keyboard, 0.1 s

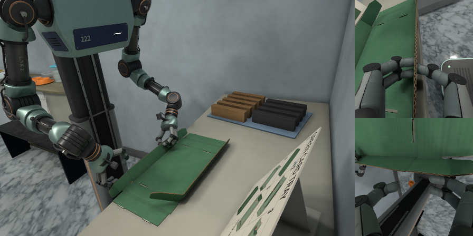R -255 503 645, 28 86 42, -48 51 -71, 50, tips 0 -34 131, 12 33 132, -12 33 132. L -104 521 815, -23 60 -77, -77 37 52, 0, tips 0 9 129, 12 -6 130, -12 -6 130. Base. Camera 547, -4 43 90, 100 9 0

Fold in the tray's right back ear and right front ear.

R> d16 r2 s6 x1
